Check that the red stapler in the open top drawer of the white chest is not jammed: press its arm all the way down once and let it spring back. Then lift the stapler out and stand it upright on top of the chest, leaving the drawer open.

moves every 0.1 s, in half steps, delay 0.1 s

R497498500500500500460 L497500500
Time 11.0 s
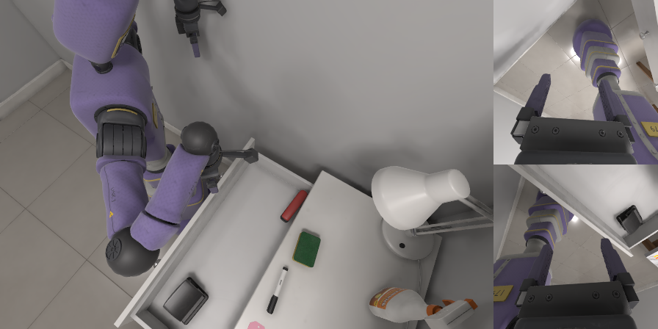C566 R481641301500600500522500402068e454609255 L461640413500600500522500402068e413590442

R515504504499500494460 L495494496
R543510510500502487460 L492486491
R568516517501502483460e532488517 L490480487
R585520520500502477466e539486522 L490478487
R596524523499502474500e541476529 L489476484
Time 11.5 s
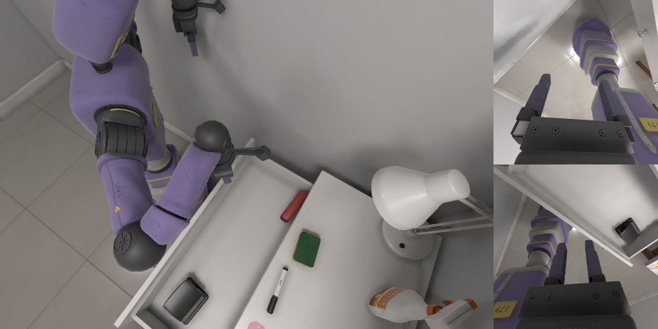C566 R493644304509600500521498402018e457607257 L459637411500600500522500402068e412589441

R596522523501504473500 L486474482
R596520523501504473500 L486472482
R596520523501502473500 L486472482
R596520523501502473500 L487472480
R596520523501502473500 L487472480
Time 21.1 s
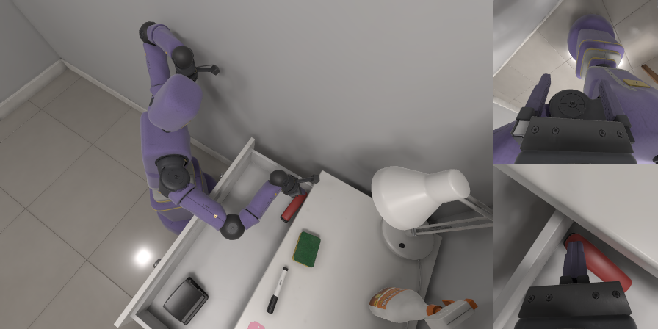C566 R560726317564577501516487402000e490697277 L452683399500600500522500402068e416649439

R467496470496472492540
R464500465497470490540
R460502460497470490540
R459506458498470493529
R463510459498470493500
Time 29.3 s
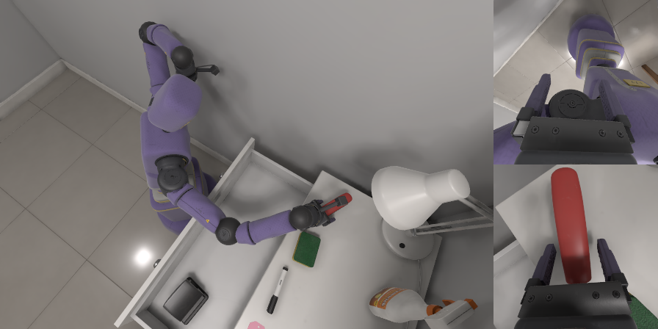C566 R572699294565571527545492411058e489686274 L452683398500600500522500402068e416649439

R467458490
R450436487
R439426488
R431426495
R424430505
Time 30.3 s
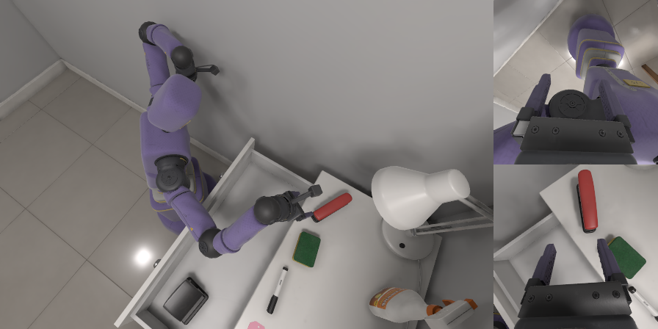C566 R546673293566571527545492411058e479679265 L452683398500600500522500402068e416649439

hold
hold
hold
hold
hold
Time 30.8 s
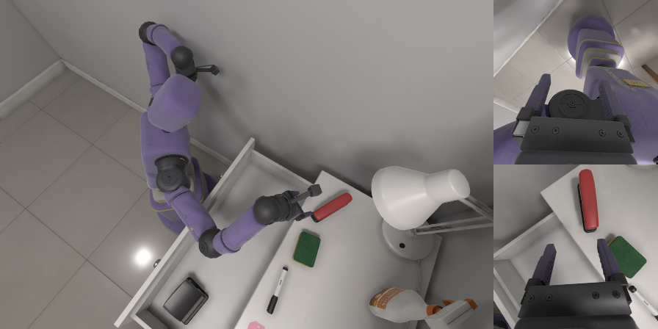C566 R546673293565571527545492411058e479679265 L452683398500600500522500402068e416649439

hold
hold
hold
hold
hold
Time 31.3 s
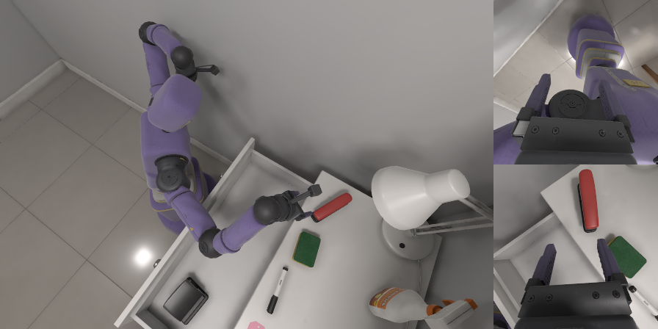C566 R546673293565571527545492411058e479679265 L452683398500600500522500402068e416649439

done
